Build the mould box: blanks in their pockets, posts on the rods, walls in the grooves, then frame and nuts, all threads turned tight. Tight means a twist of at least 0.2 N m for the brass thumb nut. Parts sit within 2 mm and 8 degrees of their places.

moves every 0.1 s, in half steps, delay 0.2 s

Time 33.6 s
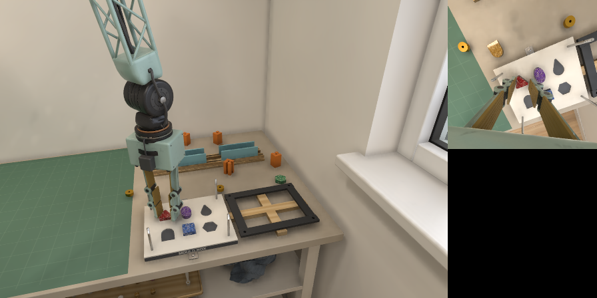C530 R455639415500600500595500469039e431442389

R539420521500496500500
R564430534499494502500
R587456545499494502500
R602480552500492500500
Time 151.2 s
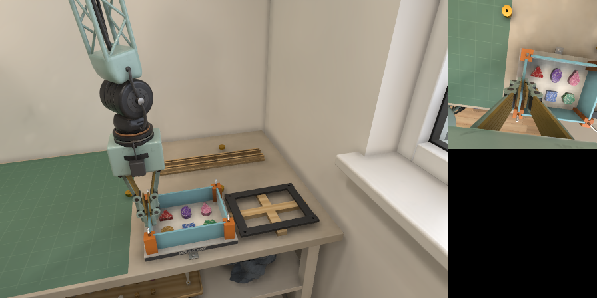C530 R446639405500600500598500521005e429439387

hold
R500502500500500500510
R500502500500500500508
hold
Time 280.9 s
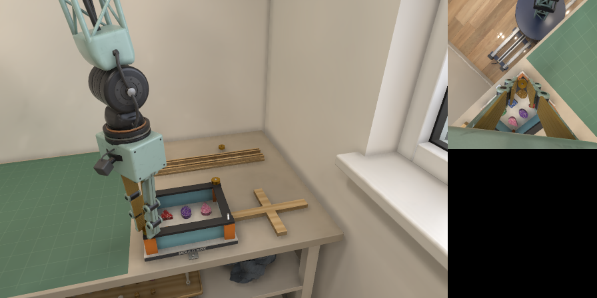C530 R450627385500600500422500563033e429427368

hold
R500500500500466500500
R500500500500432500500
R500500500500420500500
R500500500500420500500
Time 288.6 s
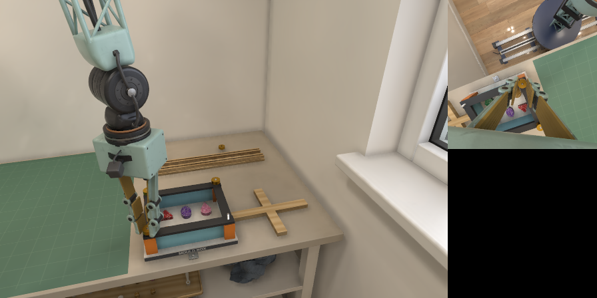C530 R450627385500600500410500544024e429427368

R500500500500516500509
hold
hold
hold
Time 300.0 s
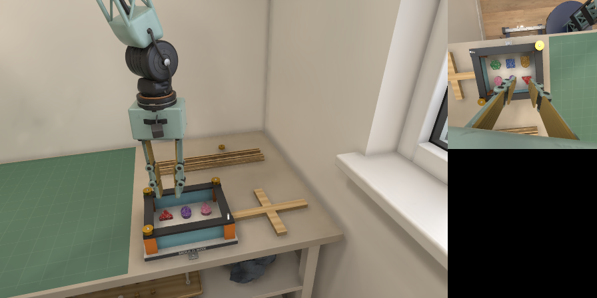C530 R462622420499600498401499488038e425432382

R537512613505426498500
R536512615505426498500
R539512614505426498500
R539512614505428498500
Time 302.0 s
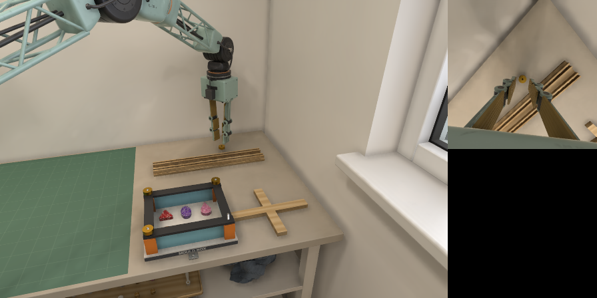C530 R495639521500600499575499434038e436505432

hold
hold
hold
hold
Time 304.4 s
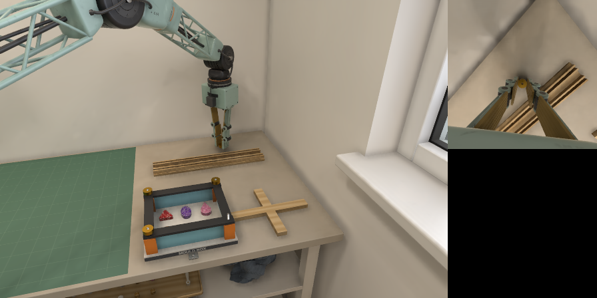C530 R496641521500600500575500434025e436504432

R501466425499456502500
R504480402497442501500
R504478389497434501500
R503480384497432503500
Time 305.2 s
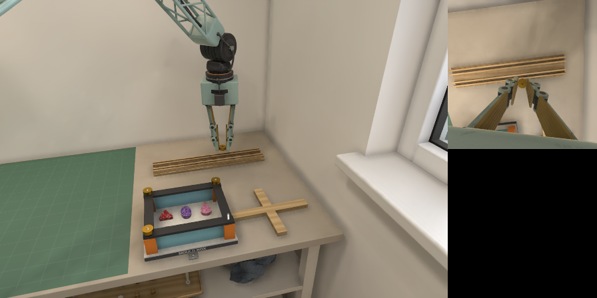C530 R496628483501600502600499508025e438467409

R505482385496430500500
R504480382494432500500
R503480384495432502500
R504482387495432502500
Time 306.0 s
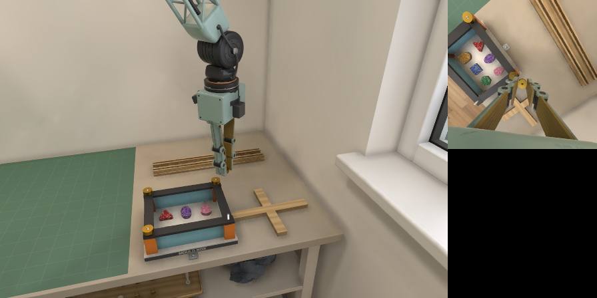C530 R498620433500600502542498591025e441443380

R505482391495436502500
R505484400496440500500
R504488413496446500500
R504500434496460500500
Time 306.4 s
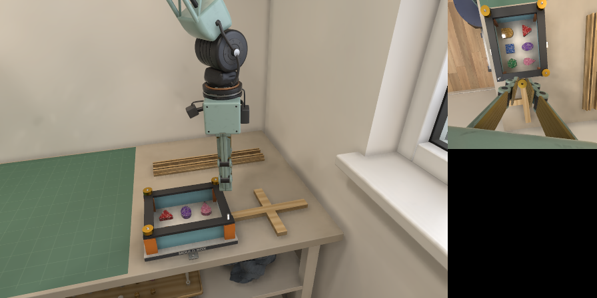C530 R498616410500600502494498600025e442435366

R503518451495472502500
R503528473496484500500
R502530490
R500522500498498499500
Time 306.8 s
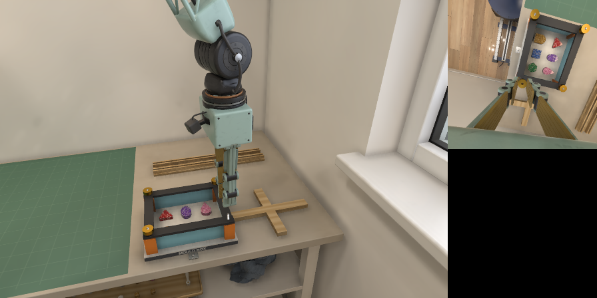C530 R499617396500600501466499594025e444434361

hold
R500500500
hold
hold
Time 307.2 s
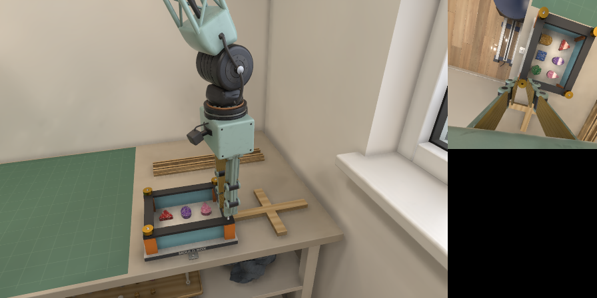C530 R499621396500600500465500594025e446436363

hold
R500506500
R500514500
R500520500
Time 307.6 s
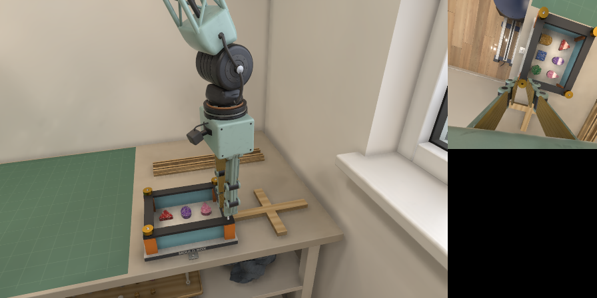C530 R499621396500600500465500594025e446436363

R500518500
R500516500
R500514500
R500510500
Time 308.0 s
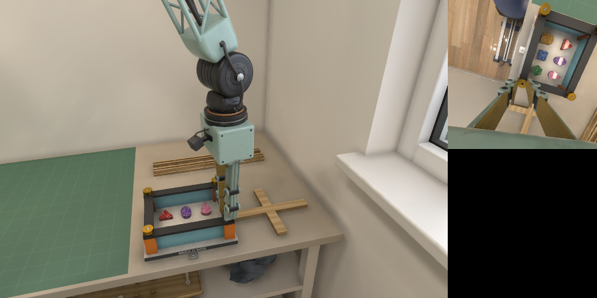C530 R499625396500600500465500594025e448439364

hold
hold
R500502500500512500500
R500500500500526500500
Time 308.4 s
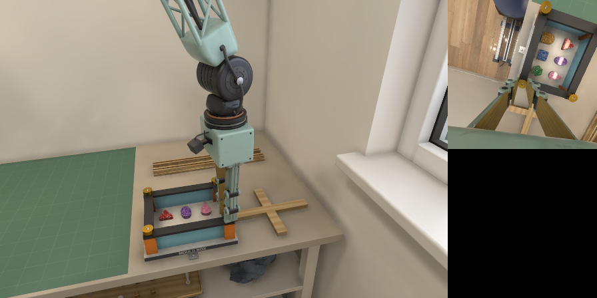C530 R499626396500600500465500594024e449439364

R500500500500550500500
R500500500500570500500
R500500500500580500500
R500500500500582500500
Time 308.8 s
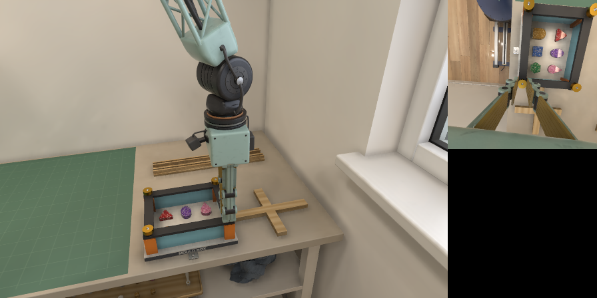C530 R499626396500600500500500600024e449439364

R500500500500582500500
R501500498500582500500
R501500498500582500500
R501500498500580500500
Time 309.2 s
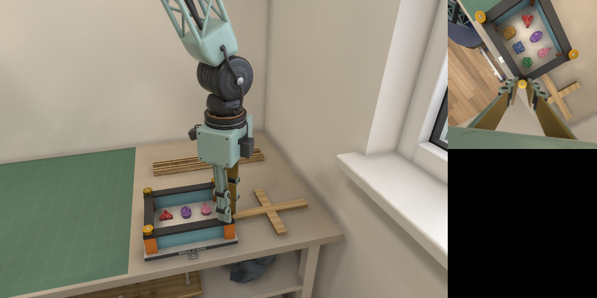C530 R499626396500600500559500581024e449439364

R501500498500580500500
R501500498500582500500
R501500498500582500500
R499500497500582500500
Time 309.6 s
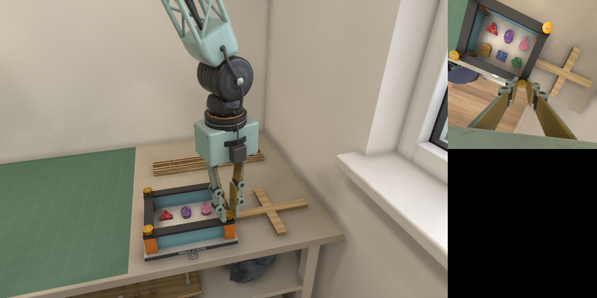C530 R499626396500600501595500532024e449439364

R499500497500580500500
R499500497500580500500
R499500497497582501500
R498500499499582502500
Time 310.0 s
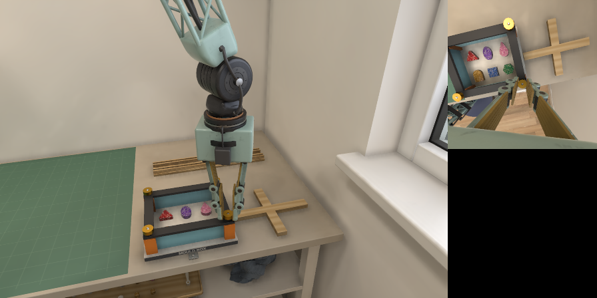C530 R499626396501600501596500470024e449439364

R498500499499582502500
R499500497500580500500
R498500499500582500500
R498500499499582502500
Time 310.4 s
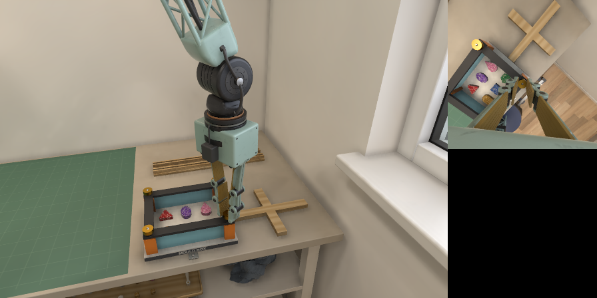C530 R499626396501600500560500420024e449439364

R498500499499582502500
R498500499502580501500
R498500499500580500500
R498500499499582502500
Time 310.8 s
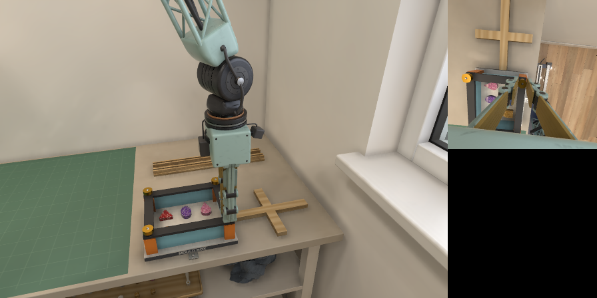C530 R499626396501600500502500400024e449439364

R498500499502582501500
R498500499500582500500
R497500501499582502500
R497500501502580501500
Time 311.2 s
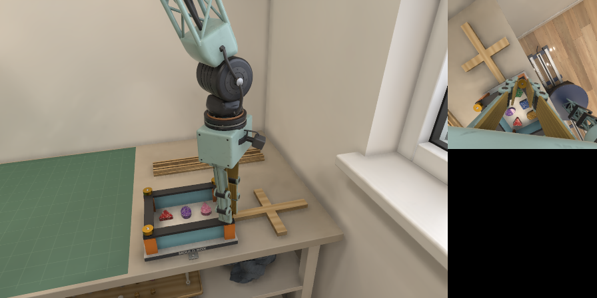C530 R499626396501600500443500418024e449439364

R497500501502580501500
R499500502499582502500
R499500502499582502500
R499500502502582501500
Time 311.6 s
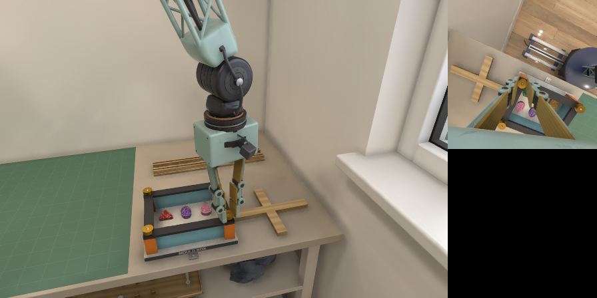C530 R499626396500600500406500466024e449439364

R499500502502580501500
R499500502500580500500
R499500502500582500500
R499500502502582501500
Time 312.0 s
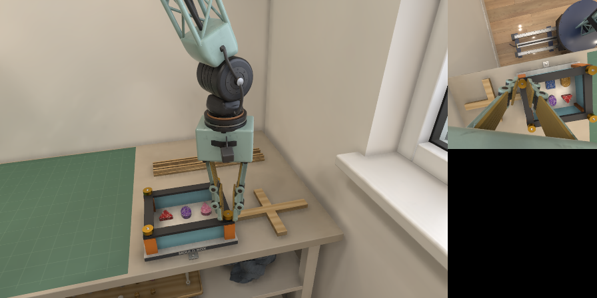C530 R499626396500600500404500527024e449439364

R500500500502566501500
R500500500500544500510
R500500500500524500509
hold
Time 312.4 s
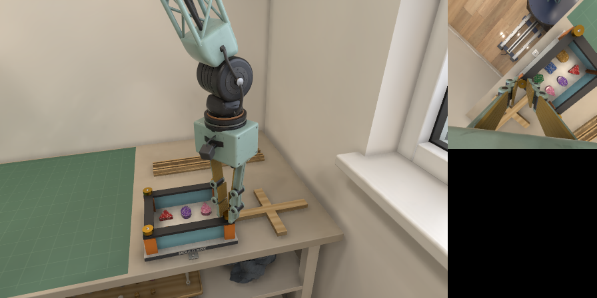C530 R499626396500600500429500570024e449439364

hold
hold
hold
R500500500500466500500
R499500502500430500500
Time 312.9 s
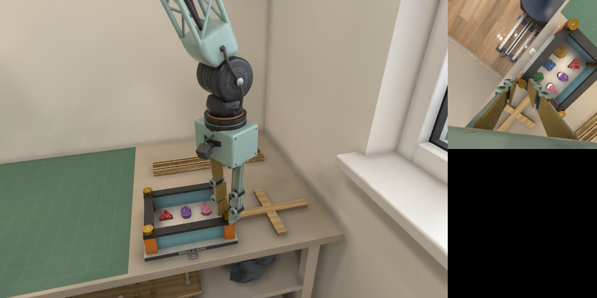C530 R499626396500600500431500572033e449439364

R500500500500418500500
R500500500500418500500
R500500500500418500500
R500498500500418500500
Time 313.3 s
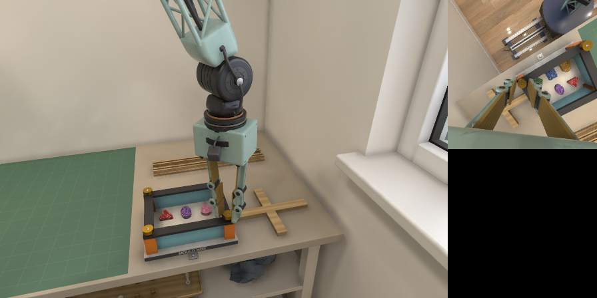C530 R499626396500600500405500532033e449439364

R500498500500420500500
R500500500500420500500
R500502500500420500500
R500500500500420500500
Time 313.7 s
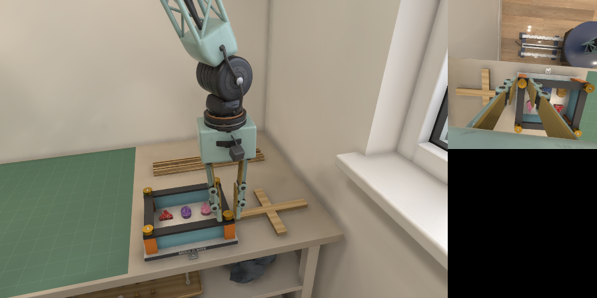C530 R499626396500600500405500470033e449439364

R500500500500418500500
R500500500500418500500
R500500500500420500500
R500500500500420500500
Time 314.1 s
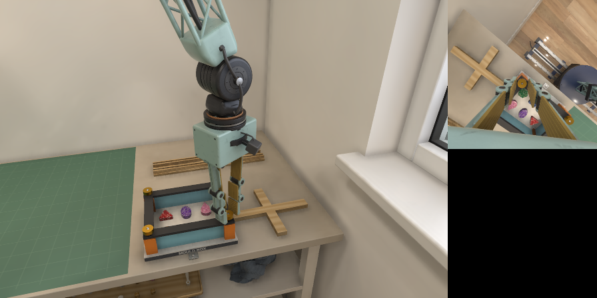C530 R499626396500600500440500420033e449439364

R502500501500420500500
R502500501500418500500
R500500500500418500500
R498500499500420500500
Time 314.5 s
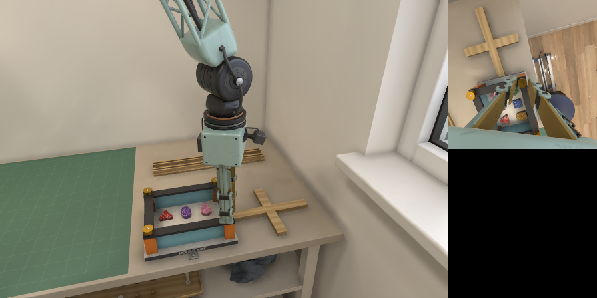C530 R499626396500600500497500400033e449439364

R500500500500420500500
R500500500500420500500
R500500500500420500500
R500500500500418500500
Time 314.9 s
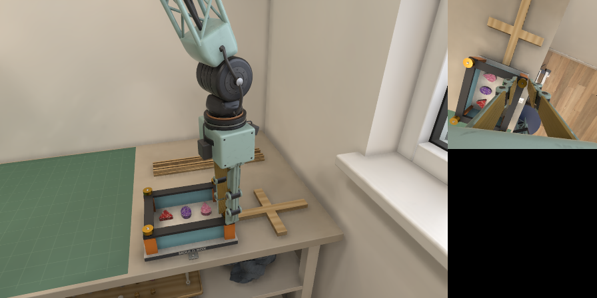C530 R499626396500600500556500417033e449439364

R500500500500418500500
R500500500500420500500
R500500500500420500500
R500500500500418500500
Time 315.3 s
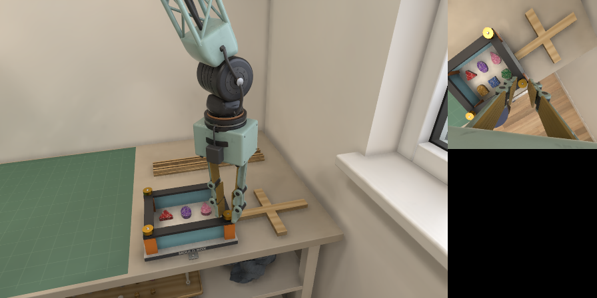C530 R499626396500600500594500465033e449439364

R500500500500418500500
R500500500500420500500
R500500500500420500500
R500500500500428500500
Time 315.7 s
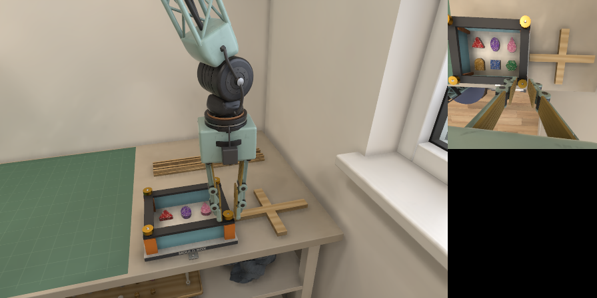C530 R499626396500600500596500527033e449439364

R500500500500450500500
R500500500500476500467
R500500500500502500500
R500500500500528500500
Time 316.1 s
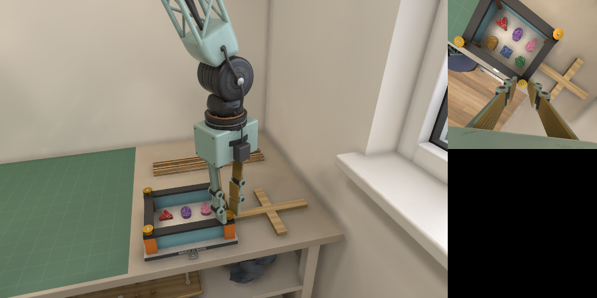C530 R499626396500600500575500567033e449440364

R500500500500556500500
R500500500500574500500
R500500500500580500500
R498500499500580500500
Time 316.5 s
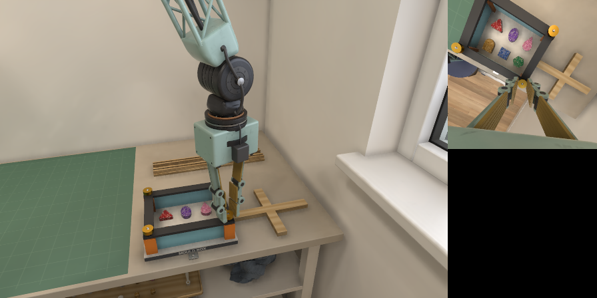C530 R499626396500600500590500543025e449440364

R498500499500578500500
R498500499500578500500
R500500500500580500500
R500500500499580502500
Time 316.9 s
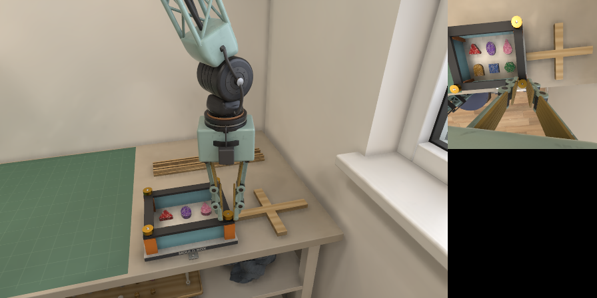C530 R499626396500600500599500484024e449439364

R500500500500580500500
R500500500500580500500
R500500500500578500500
R500500500499578502500
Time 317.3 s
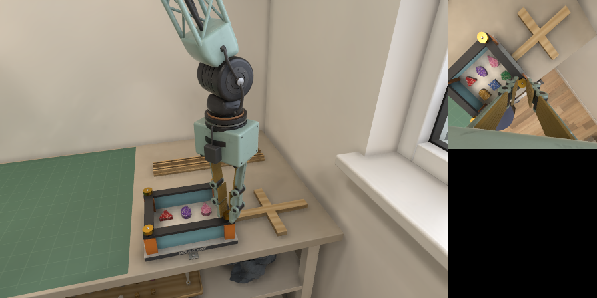C530 R499626396500600500571500430024e449439364

R500500500500580500500
R500500500500580500500
R500500500500580500500
R500500500500580500500
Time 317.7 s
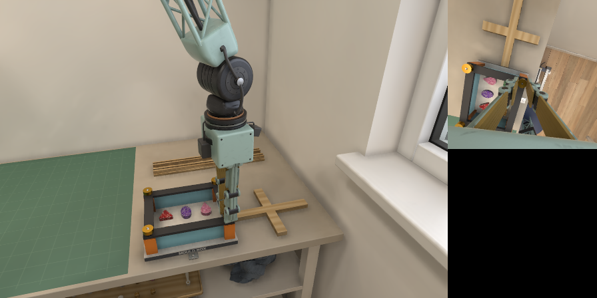C530 R499626396500600500519500402024e449439364

R500500500500578500500
R500500500500578500500
R500500500500580500500
R500500500500580500500
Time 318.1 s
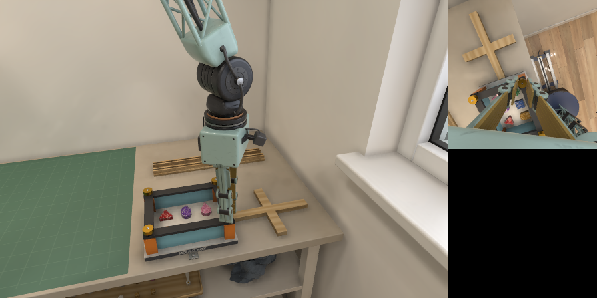C530 R499626396500600500459500409024e449439364

R500500500500578500500
R500500500500580500500
R500500500500580500500
R500500500502580501500
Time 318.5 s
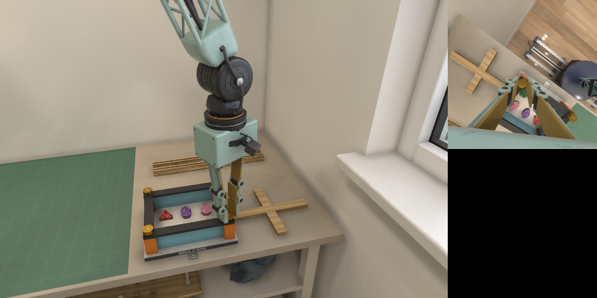C530 R499626396500600500415500448024e449440364

R500500500500580500500
R498500499500578500500
R498500499500578500500
R498500499500580500500
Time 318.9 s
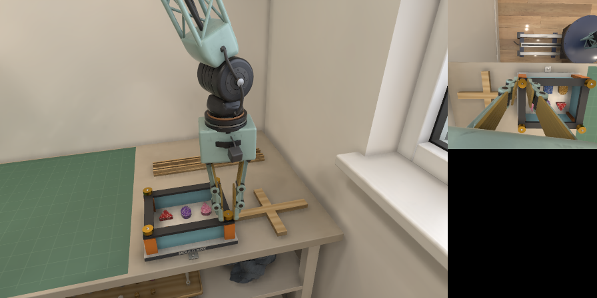C530 R499626396500600500400500507024e449440364

R500500500500580500500
R500500500500564500500
R498500499500542500510
R498500499500522500509
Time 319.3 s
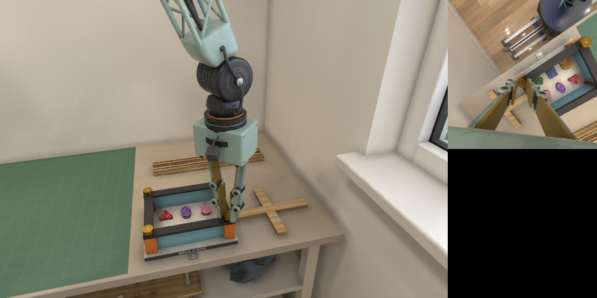C530 R499626396500600500421500561024e449440364

hold
R500500500500502500500
hold
hold
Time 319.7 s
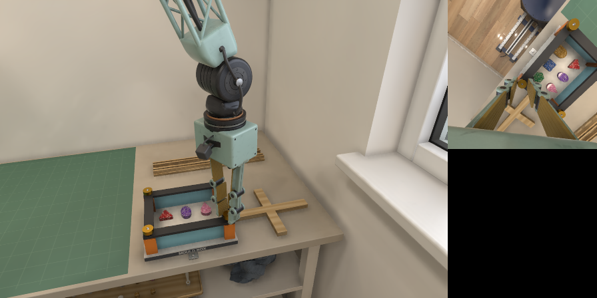C530 R499626396500600500431500572033e449439364

R500500500500494500500
R500500500500466500500
R500500500500434500500
R500500500500420500500
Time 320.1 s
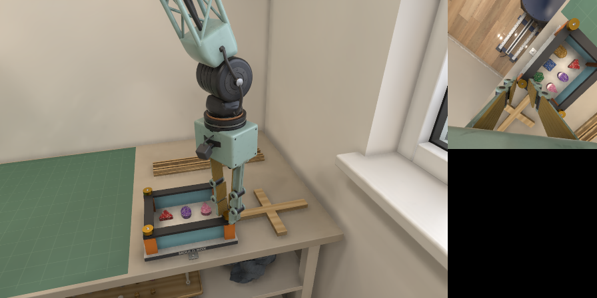C530 R499626396500600500428500569033e449439364

R500500500500420500500
R500500500500420500500
R500500500500420500500
R500500500500420500500
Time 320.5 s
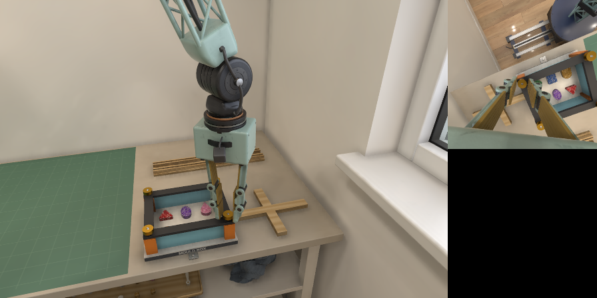C530 R499626396500600500401500517033e449439364

R500500500500420500500
R500500500500420500500
R500500500500420500500
R500500500500420500500
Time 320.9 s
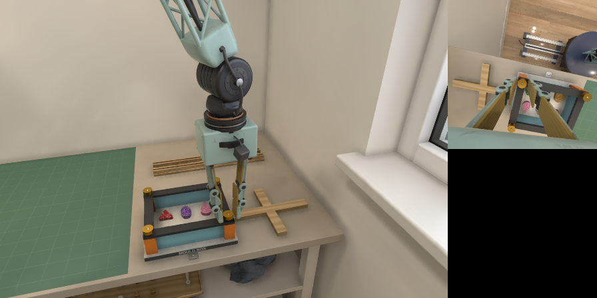C530 R499626396500600500410500457033e449439364

R500500500500420500500
R500500500500420500500
R500500500500420500500
R500500500500420500500
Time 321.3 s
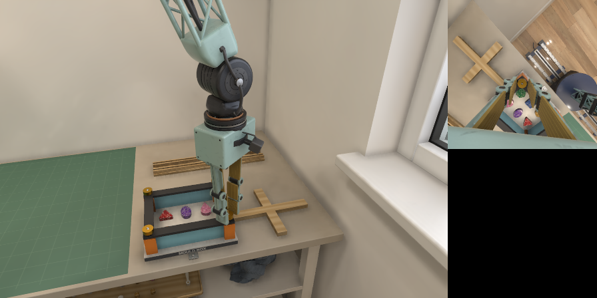C530 R499626396500600500451500413033e449439364

R500500500500420500500
R500500500500420500500
R500500500500420500500
R500500500500420500500
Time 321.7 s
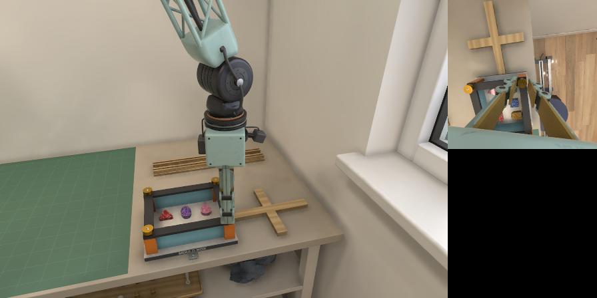C530 R499626396500600500511500401033e449440364

R500500500500420500500
R500500500500420500500
R500500500500420500500
R500500500500420500500
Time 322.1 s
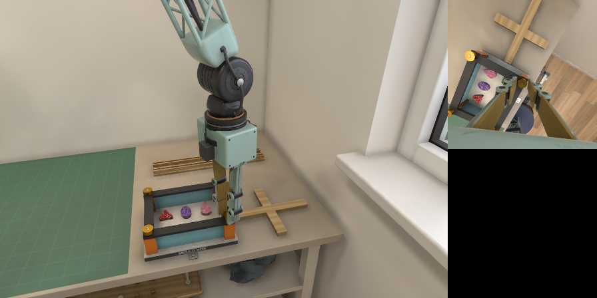C530 R499626396500600500566500425033e449440364

R500500500500420500500
R500500500500420500500
R500500500500420500500
R500500500500420500500
